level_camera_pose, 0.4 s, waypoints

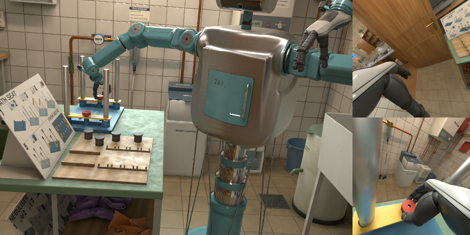R -369 527 1781, -22 95 21, 68 0 73, 30, tips 14 24 124, 22 69 125, 4 68 125. L 359 136 884, 0 100 0, 81 1 58, 96, tips 15 12 123, 21 -106 124, 4 -106 125. Base. Camera 610, 2 33 94, 100 -8 0
R408632695478595521568500573030t500500500i500500500m500500500 L590534471500600500581501558096t500500500i500500500m500500500 B500500500

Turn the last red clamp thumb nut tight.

R408632695477594523571500570016t503514497i499491498m500495499
